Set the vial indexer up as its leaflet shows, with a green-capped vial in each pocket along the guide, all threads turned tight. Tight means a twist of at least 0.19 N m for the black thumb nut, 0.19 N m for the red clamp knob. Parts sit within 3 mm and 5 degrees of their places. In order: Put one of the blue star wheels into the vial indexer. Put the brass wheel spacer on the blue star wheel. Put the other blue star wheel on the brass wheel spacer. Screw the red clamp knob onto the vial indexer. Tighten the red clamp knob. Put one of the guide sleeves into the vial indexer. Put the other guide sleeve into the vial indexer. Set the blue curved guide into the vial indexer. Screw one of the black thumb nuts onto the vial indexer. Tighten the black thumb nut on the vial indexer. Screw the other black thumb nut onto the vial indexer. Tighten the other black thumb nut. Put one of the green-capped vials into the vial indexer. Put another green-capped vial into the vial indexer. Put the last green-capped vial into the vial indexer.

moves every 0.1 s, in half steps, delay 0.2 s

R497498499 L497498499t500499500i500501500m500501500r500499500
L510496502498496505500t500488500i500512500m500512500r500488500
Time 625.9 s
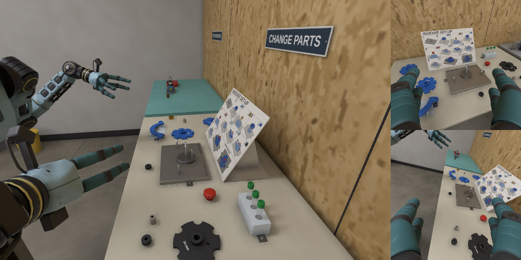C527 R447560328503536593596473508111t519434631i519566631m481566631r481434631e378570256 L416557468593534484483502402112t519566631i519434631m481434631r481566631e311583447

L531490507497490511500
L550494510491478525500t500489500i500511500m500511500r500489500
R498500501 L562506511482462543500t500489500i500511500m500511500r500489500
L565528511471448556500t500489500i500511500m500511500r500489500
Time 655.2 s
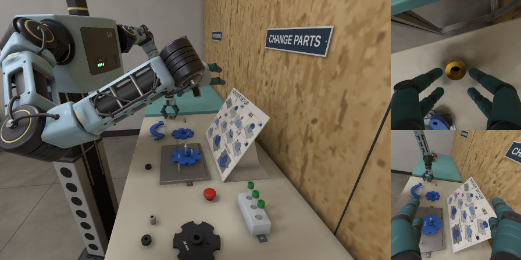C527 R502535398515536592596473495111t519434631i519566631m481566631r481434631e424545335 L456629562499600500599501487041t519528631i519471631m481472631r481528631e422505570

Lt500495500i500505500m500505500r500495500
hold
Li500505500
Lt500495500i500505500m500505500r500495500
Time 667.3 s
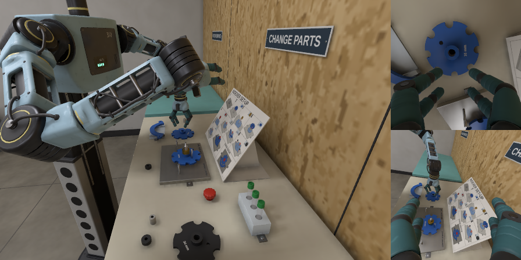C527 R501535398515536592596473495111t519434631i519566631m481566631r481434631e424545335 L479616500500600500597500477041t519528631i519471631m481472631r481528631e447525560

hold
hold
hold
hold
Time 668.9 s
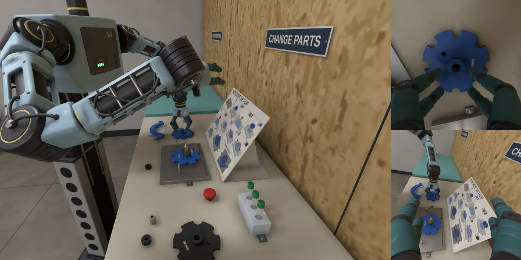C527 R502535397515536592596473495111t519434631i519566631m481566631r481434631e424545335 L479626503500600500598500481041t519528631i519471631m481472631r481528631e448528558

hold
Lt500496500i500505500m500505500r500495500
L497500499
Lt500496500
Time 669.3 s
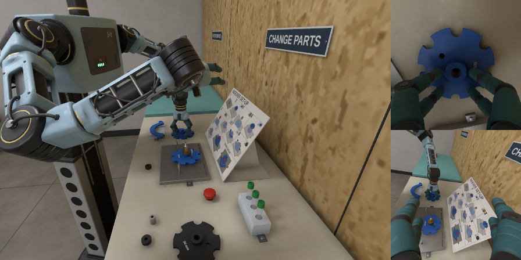C527 R502535397515536592596473495111t519434631i519566631m481566631r481434631e424545335 L479629503500600499598500481041t519528631i519471631m481472631r481528631e449529558

Lt500496500i500505500m500505500r500495500
Lt500496500i500504500m500505500r500495500
Lt500501500i500499500
Li500499500m500505500r500495500
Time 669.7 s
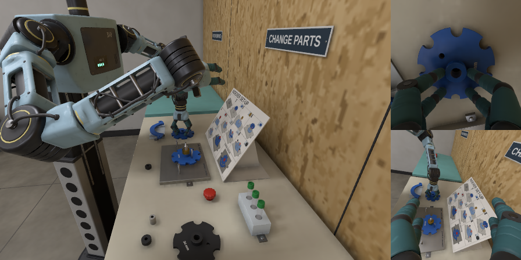C527 R502535397515536592596473495111t519434631i519566631m481566631r481434631e424545335 L479629503500600500598500481032t519524631i519476631m481477631r481523631e449529558

Lm500505500r500495500
hold
Lm500505500r500495500
Lm500504500r500495500
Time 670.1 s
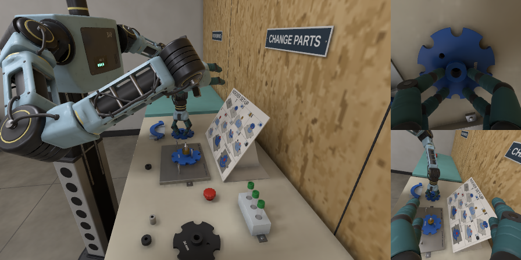C527 R502535397515536592596473495111t519434631i519566631m481566631r481434631e424545335 L478629503500600500598500481034t519525631i519475631m481483631r481517631e449529558

Lm500504500
Lm500505500r500495500
Lr500495500
Lm500504500r500495500
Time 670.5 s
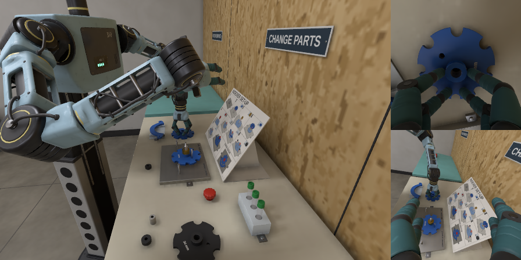C527 R502535397515536592596473495111t519434631i519566631m481566631r481434631e424545335 L478629503500600500598500481034t519525631i519475631m481487631r481512631e449529558

Lm500505500r500495500
Lr500495500
Lm500504500
Lt500496500i500506499m500505498r500495498
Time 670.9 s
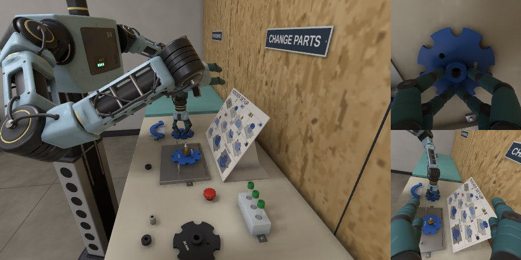C527 R502535397515536592596473495111t519434631i519566631m481566631r481434631e424545335 L478629503500600500598500481034t519525631i519475631m481491631r481508631e449529558

Li500505500m500503500r500498500
Lt500496500i500505500
Li500505499m500506498r500494498
Lt500494498i500510496m500512494r500488494
Lt500491497i500515494m500516491r500483491
L498496501i500515495
L498480501t500490497i500515495m500516492r500483492
L498462501
L500450500t500494498i500511497m500512495r500488494
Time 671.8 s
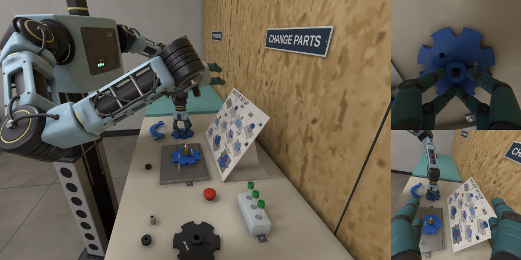C527 R502535397515536592596473495111t519434631i519566631m481566631r481434631e424545335 L478629503500600500598500481029t519523631i519478631m481494631r481505631e449529558

L499446498t500496499i500507498m500508496r500492496
L497460499t500496499i500508498m500510496r500490495
L497476499t500494499i500509498m500511495r500489495
Lt500493498i500511497m500513494r500487494
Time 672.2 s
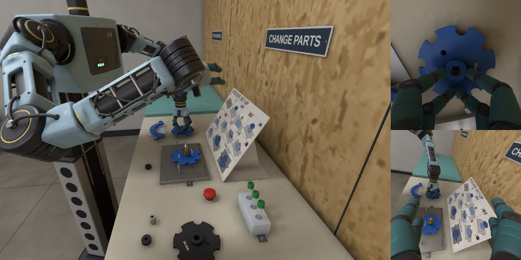C527 R502535397515536592596473495111t519434631i519566631m481566631r481434631e424545335 L479623503500600499598500481028t519522630i519478631m481494632r481505632e447526560

Lt500492498i500513496m500514493r500485493
Lt500491497i500514495m500516492r500484492
Li500515496
L497494499502502499500r500484492
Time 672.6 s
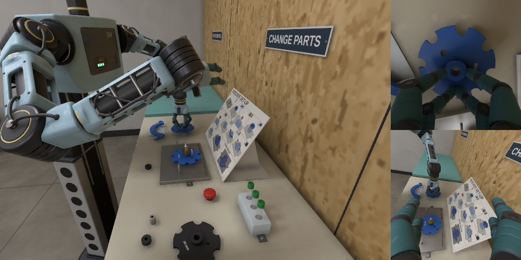C527 R502535397515536592596473495111t519434631i519566631m481566631r481434631e424545335 L479620503500600499598500481028t519522631i519479631m481494632r481505632e447525560

L499472494502510499500
L500446487500524500500i500515495
L503422467500556500500
L504412446500588500500
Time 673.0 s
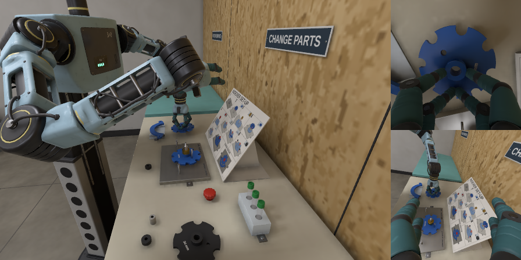C527 R502535397515536592596473495111t519434631i519566631m481566631r481434631e424545335 L479618502500600500598500479027t519522630i519479631m481494632r481505632e447525561

L505416427503616501500
L507426415503632501500t500494499m500517492e559506462
L510440407503640501500t500497500i500505499e570510452
L511450400503642501500t500502503i500496504m500502499r500499499e579512439
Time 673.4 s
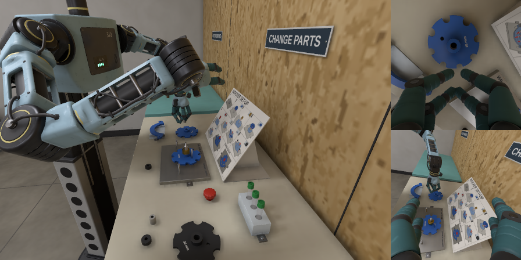C527 R501535397515536592596473495111t519434631i519566631m481566631r481434631e424545335 L480604493500600501573500432006t519514628i519492627m481494632r481505632e451523559

L511460404502634499500t500501503e574512434
L504474430502596499500t500500502i500497504m500502499r500499499
Lt500497501i500500502
Lt500496500i500503501
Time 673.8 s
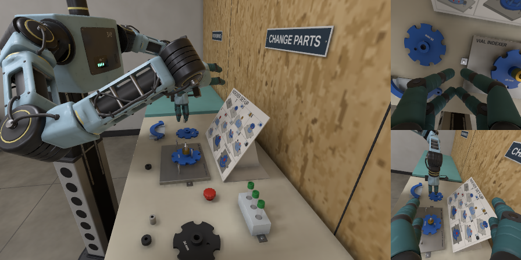C527 R502535397515536592596473495111t519434631i519566631m481566631r481434631e424545335 L482598480500600502518502402009t519515631i519490630m481493632r481507632e460525552

Lt500496500i500504500
L498500501t500495500i500505500
Lt500495500i500505500
Lt500495500
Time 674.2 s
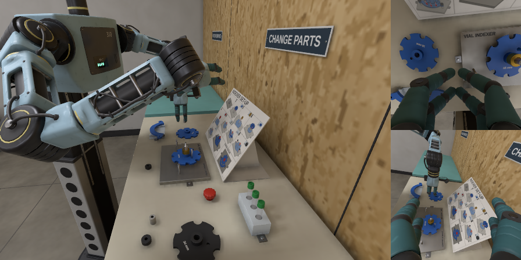C527 R501535397515536592596473495111t519434631i519566631m481566631r481434631e423545335 L482597477501600502503502400001t519509631i519493631m481493632r481507632e463525548

Lt500510500i500488500m500488499r500512499
Lt500518499i500478499m500478499r500522499
Lt500520500
hold
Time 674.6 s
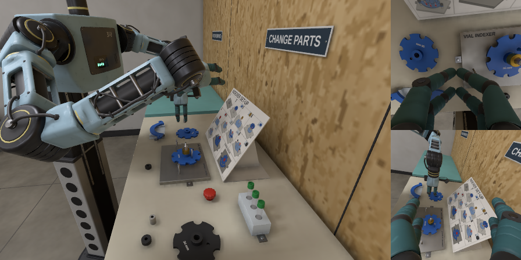C527 R502535397515536592596473495111t519434631i519566631m481566631r481434631e423545335 L482597477501600502503502400013t519515631i519486632m481486631r481514631e463525548

Li500493500
hold
hold
hold
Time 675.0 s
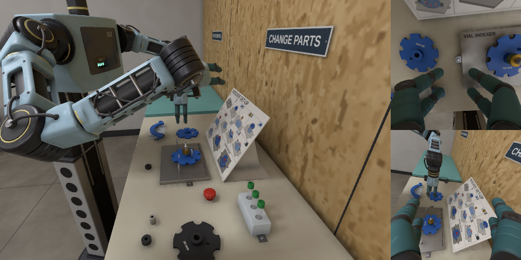C527 R502535397515536592596473495111t519434631i519566631m481566631r481434631e423545335 L482597477501600502503502400040t519528631i519472631m481472631r481528631e463525548

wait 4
L496498502
hold
hold
hold
L499514521500488500500
L502530539500470500500
L506548563499436498500
L506556576497404499500
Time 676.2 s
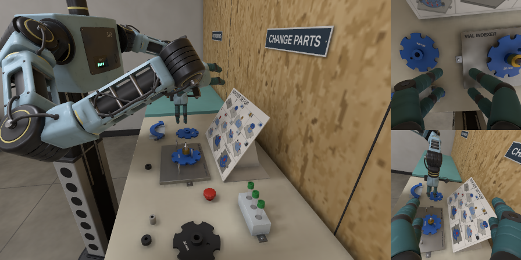C527 R502535397515536592596473495111t519434631i519566631m481566631r481434631e423545335 L482598478501600502505502400040t519528631i519472631m481471631r481529631e463525549

L505562588497382499500
L506562594497370499500
L507562596497368499500
L507562591499374498500
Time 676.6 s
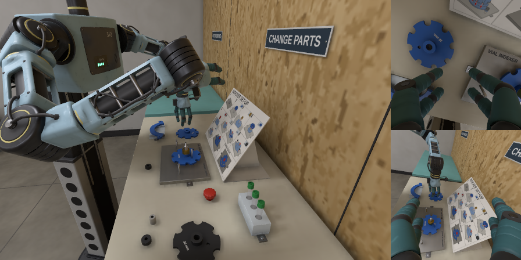C527 R502535397515536592596473495111t519434631i519566631m481566631r481434631e423545335 L483606489500600501551501414040t519528631i519472631m481471631r481529631e456526554

L504562572500402500500
L502558551500432500500
L501542529
hold
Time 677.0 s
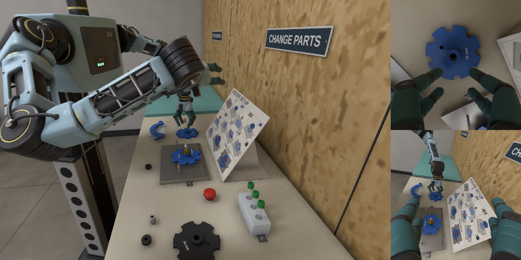C527 R502535397515536592596473495111t519434631i519566631m481566631r481434631e423545335 L484617503500600500593500464040t519528631i519472631m481471631r481529631e448525560

hold
hold
hold
L497520499
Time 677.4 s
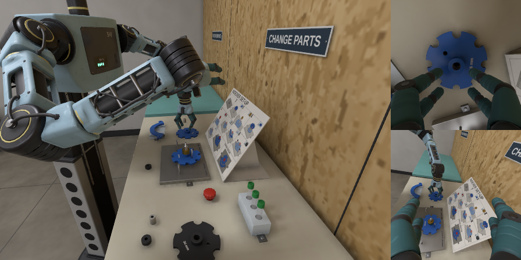C527 R502535397515536592596473495111t519434631i519566631m481566631r481434631e423545335 L484620505500600500596500471040t519528631i519472631m481471631r481529631e448526559

L499540498
L499550498500498500500e518522482
L499546498
L497530499
hold
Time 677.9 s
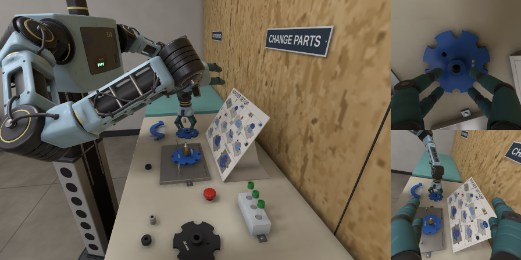C527 R502535397515536592596473495111t519434631i519566631m481566631r481434631e423545335 L484626505500600500596500471040t519528631i519472631m481471631r481529631e450529558

hold
L498500501t500494500i500505500m500505500r500495500
hold
Li500505500
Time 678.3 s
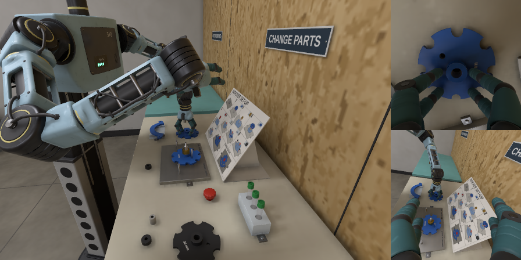C527 R502535397515536592596473495111t519434631i519566631m481566631r481434631e423545335 L484629504500600500596500471040t519528631i519472631m481471631r481529631e450530557

Lt500500499i500505500m500504500r500495500
Li500500499m500504500r500496500
Lm500504500r500496500
Lm500504500r500496500
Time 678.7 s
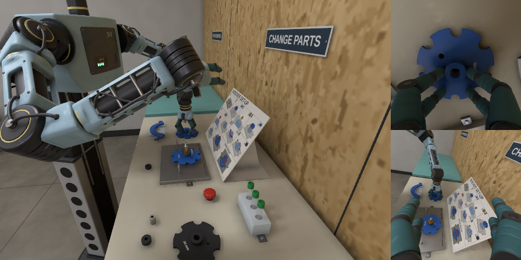C527 R502535397515536592596473495111t519434631i519566631m481566631r481434631e423545335 L484629505500600500596500471032t519524631i519476631m481477631r481523631e450530557

Lt500501500m500504500r500496500
Li500499500m500504500r500496500
Lm500504500r500496500
Lm500504500r500496500
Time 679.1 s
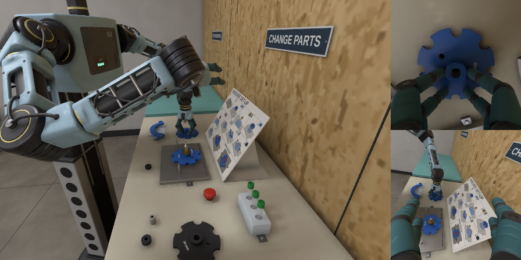C527 R502535397515536592596473495111t519434631i519566631m481566631r481434631e423545335 L484629505500600500596500471034t519525631i519475630m481481631r481519631e450530557

Lm500504500r500496500
Lm500504500r500496500
Lm500499500r500496500
Lr500496500
